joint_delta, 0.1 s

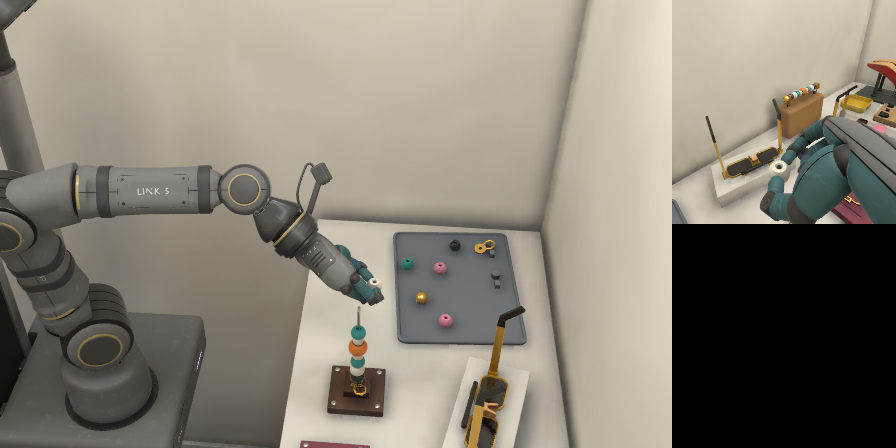R joints -25 -22 -20 112 -44 44 106, 483 -50 1022, 65 28 -71, 39 -92 0, 8, tips 15 24 90, 15 52 92, 6 38 53. Torso joints 342. Base. Camera 489 -868 1824, -6 76 -65, 100 7 0

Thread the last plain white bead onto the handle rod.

R521459506544480498506492t500506497i501494497m500500500 B500500500
